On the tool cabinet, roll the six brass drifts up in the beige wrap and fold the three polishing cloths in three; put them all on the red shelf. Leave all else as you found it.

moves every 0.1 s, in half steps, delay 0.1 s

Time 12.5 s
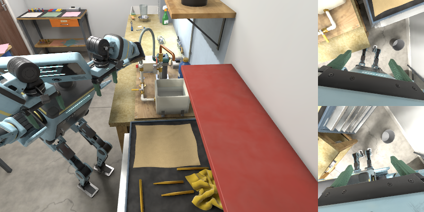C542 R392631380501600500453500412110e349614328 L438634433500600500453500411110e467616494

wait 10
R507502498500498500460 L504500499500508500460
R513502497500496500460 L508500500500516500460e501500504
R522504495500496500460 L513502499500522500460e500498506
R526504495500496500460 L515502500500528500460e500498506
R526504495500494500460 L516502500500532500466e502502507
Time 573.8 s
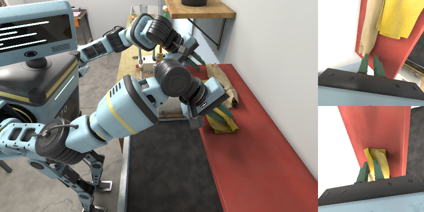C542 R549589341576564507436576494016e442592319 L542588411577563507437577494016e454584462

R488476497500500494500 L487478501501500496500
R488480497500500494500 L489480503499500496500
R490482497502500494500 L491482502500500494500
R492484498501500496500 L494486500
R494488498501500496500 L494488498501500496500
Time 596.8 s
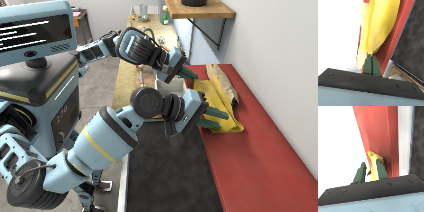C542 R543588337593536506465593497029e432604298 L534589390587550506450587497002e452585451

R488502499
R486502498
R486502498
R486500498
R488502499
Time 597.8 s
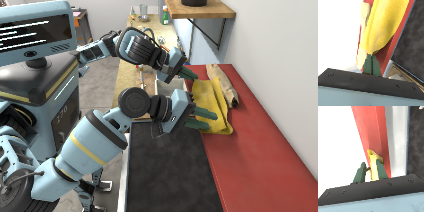C542 R536588336593536506464593497029e428605293 L534589390586550506450587497002e452585451

R490500499
hold
hold
R500498500
R496492499
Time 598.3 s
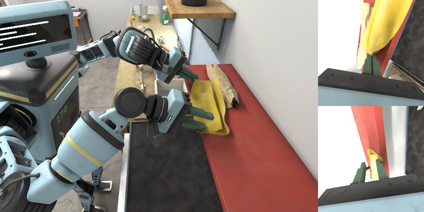C542 R534588336593536506464593497029e428605292 L534589390586550506450587497002e452585451

R490486497502500501500
R478488496
R468492496
R462498494
R462504494
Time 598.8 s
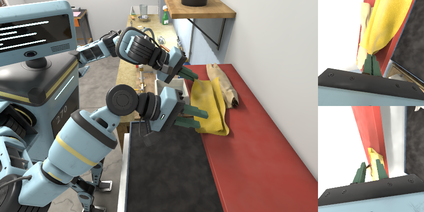C542 R528585335593536507464593498029e424604289 L534589389587550506450587497002e452585451

R467516493
R474526495
R486530496
R497528497
R504522499
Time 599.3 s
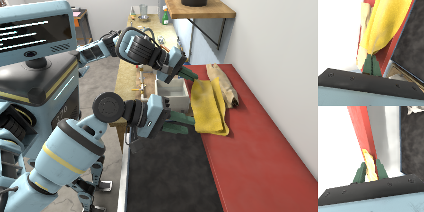C542 R522592334593536507464593498029e420608284 L534589389587550506450587497002e452585451

R506514500
R504508501
hold
hold
hold
R504500499
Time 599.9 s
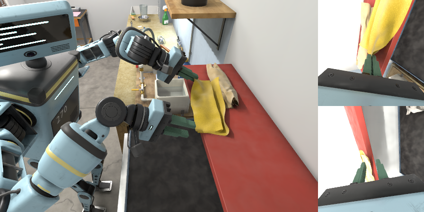C542 R523594334593536507464593498029e420609284 L534589389587550506450587497002e452585451

R511500499
R513500499
R512500501
R510498501
R510498501498500499500
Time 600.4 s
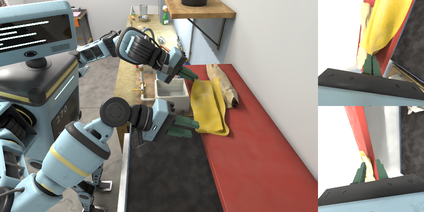C542 R526593334593536507464593498029e421609286 L534589389587550506450587497002e452585451

R512498501
R512500501
R513500499
R510500501
R510500501
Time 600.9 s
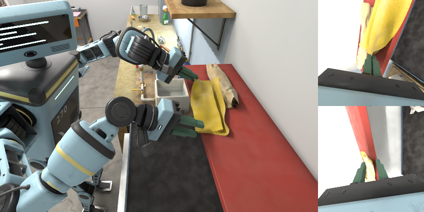C542 R529593334593536506464593497029e423608287 L534589389587550506450587497002e452585451

hold
R502500501
hold
hold
R499500504500500500471
R500500508
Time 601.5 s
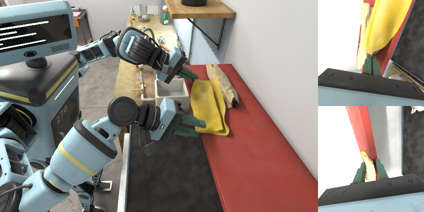C542 R530593334593536506464593497022e424608288 L534589389587550506450587497002e452585451

hold
hold
hold
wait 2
R498492499499500502500 L496492501
R496482499499500504500 L490484499
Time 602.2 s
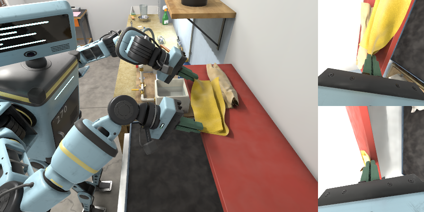C542 R530593335593537506464593497002e424608288 L534589390586550506450587497002e452585451

R494472498500500506500 L484474498
R494468498500500508500 L480472497
R494464498500500508500 L478470498
R492464498500500508500 L477470500
R490464497499500510500 L473472499
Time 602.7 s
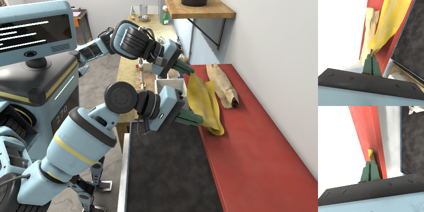C542 R528584335590543506457590497002e426602291 L529581389587550505450587497002e450581451

R488466497499500510500 L469474498500498500500
R488472497500500508500 L471480499
R488478497498500506500 L474486497
R492482498499500504500 L482490499
R494488498501500504500 L487494501
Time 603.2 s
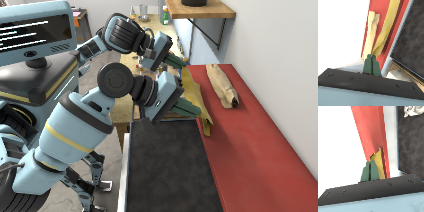C542 R525577334587549506451587496002e427596294 L521576389587550506450587497002e449577452

L494498500
hold
hold
hold
hold
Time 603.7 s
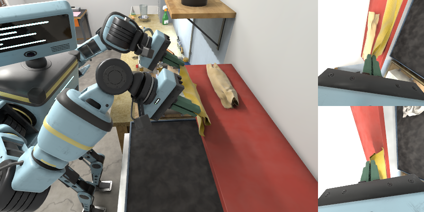C542 R525576334586550506450587497002e427596294 L521576389586550506450587497002e448577452

hold
R484502498 L484504500
R468508498498500501500 L467508500499500502500
R452516500e472504472 L452516500e503492521
R448526503499500504500e469508469 L446526500499500504500
R452540502501500504500e471516470 L454542502500500506500
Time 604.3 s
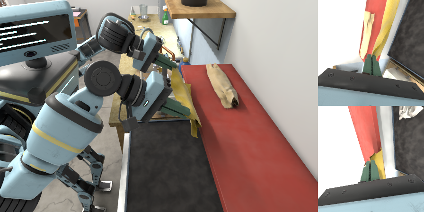C542 R515579334586551506449586496002e421597289 L511579389586551506450586496002e449576457

R464558503500500506500 L465558505500500506500
R476564504 L478566506500500506500
R484570506500500506500 L484568506
R486570507 L486568507499500504500
R488568507499500504500 L488568505499500504500
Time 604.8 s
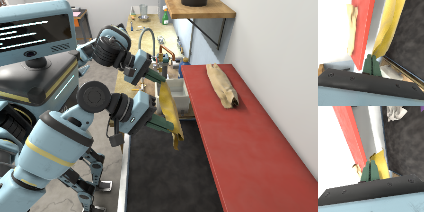C542 R509597335584554506446584496002e416605282 L505597390584554505446584496002e454583462

R492570506499500504500 L492570506501500504500e513524512
R498570506499500504500 L496570507501500504500
R500570506501500504500 L500572506499500504500
R502570507501500504500 L503570505499500504500
R503570505499500504500e495520495 L505570505499500504500
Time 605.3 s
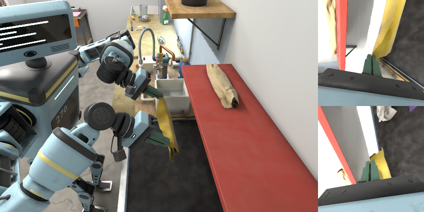C542 R508616337582557505443582496002e414612280 L504616392582557505443582496002e458591465

R505570505e497518497 L507570506499500504500
R509568506499500502500 L509570506501500504500
R511568507501500504500 L509568506501500504500
R513570507 L513570507499500504500
R515568506499500502500 L515568506
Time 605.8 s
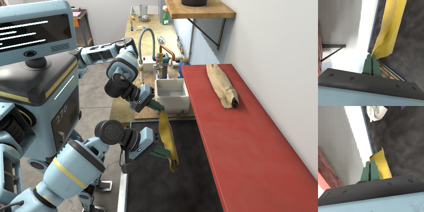C542 R511635338580560505440580496002e415619280 L507635393580560505440580496002e461602467

R519566505499500502500 L519566505499500502500e507530504
R519566505 L521564506
R519560505499500502500 L519558505499500504500
R517546505499500502500 L517546505
R514534504 L515534504
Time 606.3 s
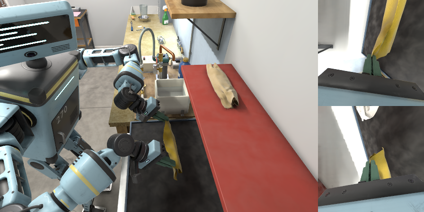C542 R516651340579561505439579495002e418626282 L512651395579562505439579495002e463610468

R510526503 L510526503
R506514502 L504514501
Re500494500
hold
hold
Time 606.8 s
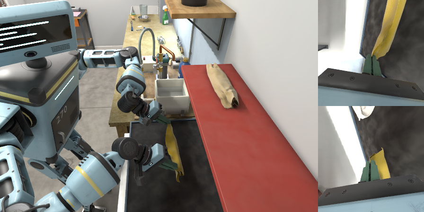C542 R517655340579561505439579495002e419626283 L513654395579561505439579495002e463612469

hold
hold
hold
hold
hold
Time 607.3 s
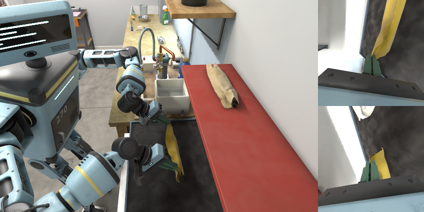C542 R517655340579561505439579495002e419626283 L513655395579562505439579495002e463612469

hold
R500508500499500502500 L502508501501500502500
R502516501 L502518501
R501524502501500504500 L502526501501500502500
R499528502 L500530500501500502500
R492530500501498504500 L494530500501500504500
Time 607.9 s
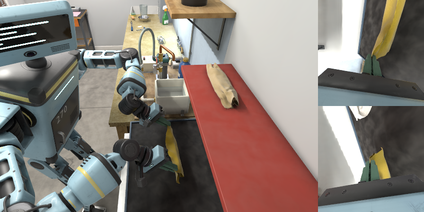C542 R518659340577563505437578496002e419628284 L514660395577563506437578496002e463615468

R486530498500500506500 L485530500499500504500
R480528499 L480530499498500506500
R475528500499500504500 L477528500
R476526498498500506500 L476526498501500504500e501506498
R476524498 L476526498501500504500
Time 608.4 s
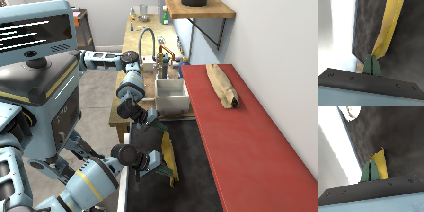C542 R512667340575566505434575495002e417630282 L508667395575566505434575496002e463618468

R473524499501500504500 L474524497501500504500
R473524499 L473524499499500504500
R476526498499500504500 L475526500499500504500
R476526498499500504500 L477526500499500504500
R476526498501500504500 L476526498501500504500
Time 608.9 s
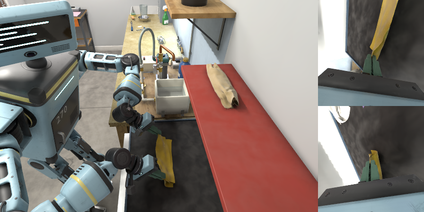C542 R505674340572569505431573495002e413633280 L502674395573569505432573496002e463622467

R476526498501500504500 L476526498501500504500
R480522499499500504500 L480522499
R484520500 L484520500499500502500
R487516501499500502500 L487516501499500504500
R492510500 L490510499
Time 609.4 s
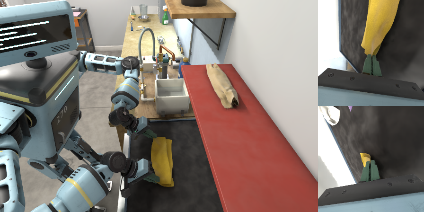C542 R500680339570571505429571495002e410634279 L496680394571571505429571496002e463626467

R496504499 L496504499
R498502499 L498502499
hold
hold
R500500500500500500514 L500500500500500500514
R500500500500500500512 L500500500500500500512
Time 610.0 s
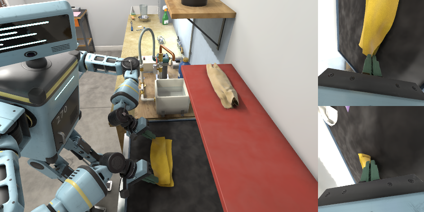C542 R500680339570571505429571495002e410635278 L496681394570571505429570496003e463626467

hold
hold
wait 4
L494500498
L488498499
hold
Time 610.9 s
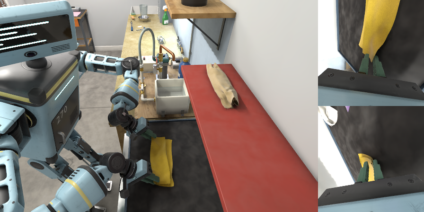C542 R500681339570571505429571495014e410635278 L495681394570571505429570496014e463626466

hold
L500500500
hold
hold
L500500500500500500486
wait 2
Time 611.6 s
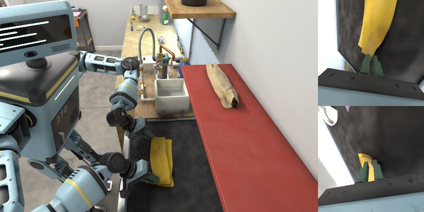C542 R500680339570571505429571495014e410635278 L494681394570571505429570496002e463626466

hold
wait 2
L498492499
L496484499
L494478498e501480496
L495474497
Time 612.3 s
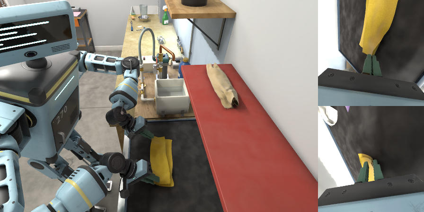C542 R500681339570571505429571495014e410635278 L493678394570571505429571495002e463624466

L495472497
L495470497
L494472498
L494476498
L498482499
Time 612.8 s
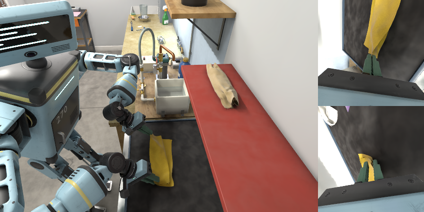C542 R500680339570571505429571495014e410635278 L492670393570571505429570496002e463620466

L499488498
hold
L500498500
hold
hold
R488500499 L502490494501502498500
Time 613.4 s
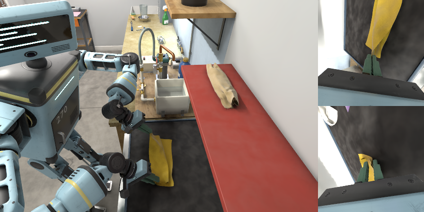C542 R500680339570571505429571495014e410635278 L492668393570571505429570496002e463619466

R474498497e484490490 L502476486501504498500
R469494498506504502500 L501464480500506500500
R474492497510510501500 L504458476500510500500
R480492499516516500500 L507454475498510499500
R485492500518520501500 L505452472498510499500
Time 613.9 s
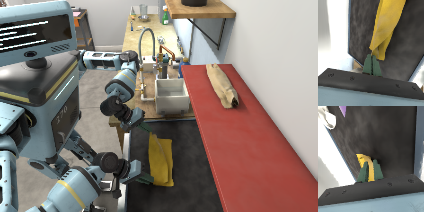C542 R493679339571571505429570505014e405633276 L493659388571571500429571500002e463614464

R489490501520522501500 L506450470500512500500
R489490501520520501500 L504452468501512498500
R492492500520520501500 L505454466501512498500
R494492500522522502500 L505456464500512500500e492472483
R496494501522522502500 L508456463500514500500
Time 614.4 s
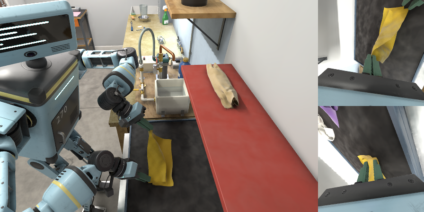C542 R490677339571571505431566530014e404634275 L494647380571570493430571507002e462609461

R498492501520522501500 L508456463500514500500
R497496503520522503500 L506460462500514500500
R498494501520520501500 L506456460498514499500
R498494501520520501500 L506456462500514500500
R498494501520522501500 L506458462500514500500
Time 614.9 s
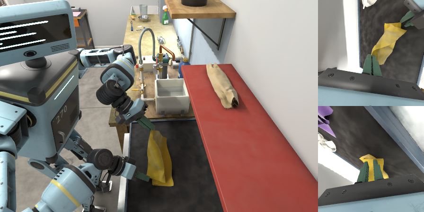C542 R490675339570571505440555558014e403635275 L496634368569571483431571517002e459602454

R499494504518520501500 L505462466501514498500
R499496502514516502500 L503468472500512500500
R499496502512510501500 L503476480500510500500
R498498501508508500500 L504482486498508499500
L502492492
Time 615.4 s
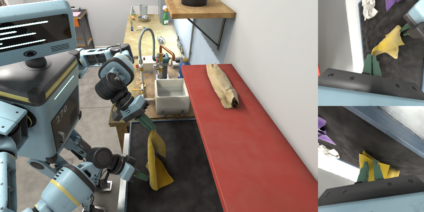C542 R489674340570571505449546573014e403636275 L497626362567570476434571524002e457600451

hold
hold
hold
L500500500
hold
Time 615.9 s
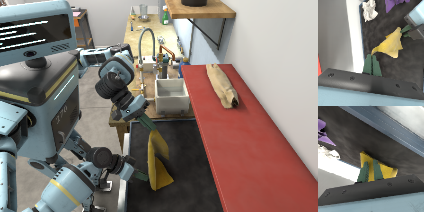C542 R489674340570571505449546573014e403636275 L497626361567570476434571524002e457600451

hold
hold
hold
hold
hold
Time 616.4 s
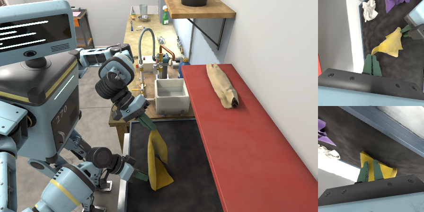C542 R489674340570571505449546573014e403636275 L497626361567570476434571524002e457600451

hold
hold
hold
hold
hold
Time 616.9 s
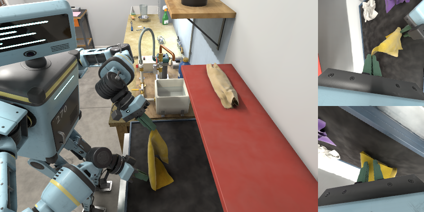C542 R489674340570571505449546573014e403636275 L497626361567570476434571524002e457600451

hold
hold
hold
hold
hold
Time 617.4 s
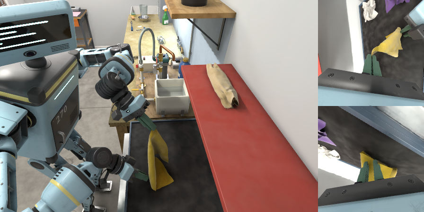C542 R489674340570571505449546573014e403636275 L497626361567570476434571524002e457600451

hold
hold
hold
hold
hold
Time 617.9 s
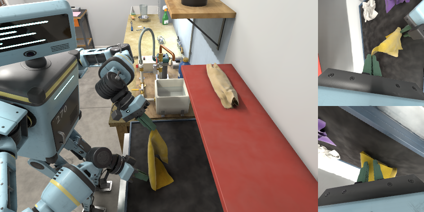C542 R489674340570571505449546573014e403636275 L497626361567570476434571524002e457600451

hold
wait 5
R499494498497496503524 L494508509502498501500
R494488492494492507500 L489520518502496501500
R491482487489488510500 L487528527500494500500
R491480487487484511500 L483534533500494500500e509506527
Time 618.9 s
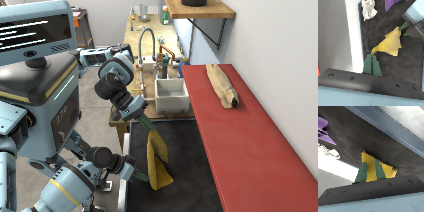C542 R488672339568573505445546569037e403634275 L495629364567570478433571523002e458601453

R493476488486482513500 L480538536502494501500
R493476488486482515500 L480540538502492501500
R494478490486482515500 L480540538499492502500
R497482497486482515500 L482542539500492500500
R500484500488482515500 L480542536502492501500
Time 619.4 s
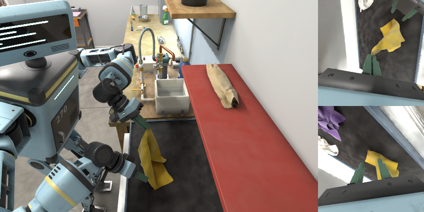C542 R486667336558581505430547554038e403630274 L491638373569570482432571519002e460603459

R500488500490480516500e519482507 L480540536502492501500
R499490502492480516500 L478540536500492500500
R501488504492480516500 L478542536500492500500
R503488505490480516500 L478542536500494500500
R503488505490480516500 L480540538500494500500
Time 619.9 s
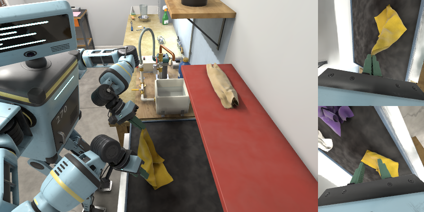C542 R486663336543590506414539533038e411625278 L484651384570570487431571513002e463610466

R503490505490480516500 L478540536499492502500
R504488507490480516500 L476540535501492502500e502514515
R502492507490480516500 L472538534
R502492507492480516500 L470536535500496500500
R504494509492484516500 L468536535
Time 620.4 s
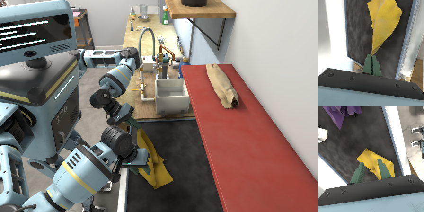C542 R487660338528596504405528512038e418623283 L478661393570571491430571510002e463615471

R505492514492488514500 L467534533500498500500
R505494520496502515500 L466532534
R507498527500514516500 L466532534500498500500
R510502532500520516500 L464528536500500500500
R510504534500522516500 L464522534502506501500
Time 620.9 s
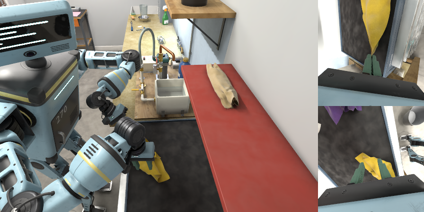C542 R489658343513599501401513511038e428621291 L468670403571570492430571508002e464621476

R506506531500520515500 L467516533502508501500
R505506526501516513500 L470512527500508500500e499500518
R505504520501512511500 L476508519500506500500
R503502513500508506500 L484506512500506500500
R502502509501504502500 L490504506
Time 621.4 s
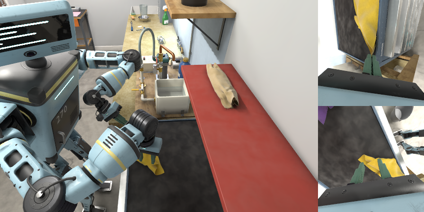C542 R490660351501600500404501526038e435621298 L460674410570570488431571513002e463622480

hold
R500500500500500500500 L500500500
hold
hold
hold
R496500493500504494492 L505488497501502504500
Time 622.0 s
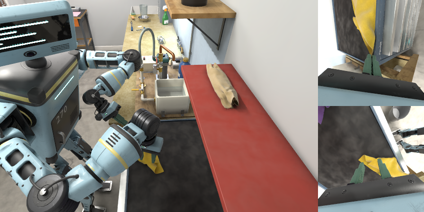C542 R490660351500600500404500527038e435621299 L460674411570570487431571514002e463622481

R492500483501508488500 L512474493502506507500
R486500476501512482500 L517462490502508509500
R483500469500514477500 L522456487503510511500
R484500467501516473500 L524450486503510513500
R482502468501518473500 L525448484502510515500
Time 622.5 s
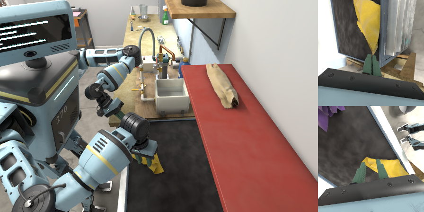C542 R487660345516599500408515537030e425622288 L464665408563576484426565520002e463614486

R480504474503518474500 L525450484502512515500
R480504480505518474500 L527450482505512514500
R484502492510518478500e458502470 L530450481505512512500
R488502499516516479500 L529452477505514512500
R491504504520516480500 L529454477505514514500
